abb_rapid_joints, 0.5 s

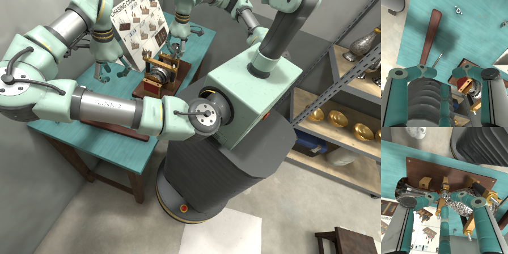R joints 98 30 -83 114 -121 120 127, 428 -102 980, 1 0 -100, -13 99 0, 28, tips 0 -22 146, 19 11 146, -19 11 147. L joints 110 53 -89 119 -114 122 18, 405 248 1028, 0 0 -100, 99 -13 0, 32, tips 0 25 132, 21 -12 133, -21 -12 133. Torso joints 307. Base. Camera -83 478 1522, 27 -50 -83, -71 -68 18
T_ROB_R: MoveAbsJ [97.8,30.1,-83.3,113.9,-120.8,119.6,126.6], vmax, fine, tool0;
T_ROB_R: g_MoveTo 27.7;
T_ROB_R: Set_thumb [0.0,-22.0,146.5];
T_ROB_R: Set_index [18.8,11.3,146.5];
T_ROB_R: Set_middle [-18.7,11.1,146.6];
T_ROB_L: MoveAbsJ [109.8,52.9,-89.1,119.0,-113.5,122.1,17.8], vmax, fine, tool0;
T_ROB_L: g_MoveTo 32.4;
T_ROB_L: Set_thumb [0.0,24.5,132.2];
T_ROB_L: Set_index [20.9,-12.2,132.6];
T_ROB_L: Set_middle [-20.7,-11.9,132.7];
Set_torso [307.3];
Set_base [0.0,0.0,0.0];

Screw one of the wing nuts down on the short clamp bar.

T_ROB_R: MoveAbsJ [104.4,30.2,-92.0,113.8,-112.1,109.3,55.6], vmax, fine, tool0;
T_ROB_R: g_MoveTo 28.1;
T_ROB_R: Set_thumb [0.0,-22.3,146.7];
T_ROB_R: Set_index [18.9,11.3,146.4];
T_ROB_R: Set_middle [-18.9,11.5,146.8];
T_ROB_L: Set_index [21.1,-12.4,132.7];
T_ROB_L: Set_middle [-20.9,-11.9,132.8];
